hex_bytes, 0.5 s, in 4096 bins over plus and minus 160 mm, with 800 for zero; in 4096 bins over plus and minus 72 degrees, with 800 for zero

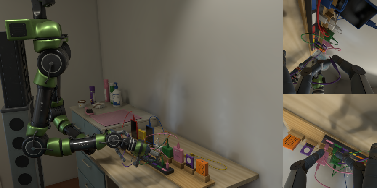R 29 653 1360, 56 74 37, -80 37 47, 66, tips 0 -22 146, 12 101 131, -12 21 147. L -94 618 1547, 96 16 -22, 25 -85 46, 50, tips 0 14 145, 12 -103 128, -12 -3 143. Base. Camera 748, -1 23 97, 100 5 0

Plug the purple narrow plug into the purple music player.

7C78344426EF94E7DF79980080080080080080080080080047F71D7219377B385EB7E800800800800800800800800800800800800
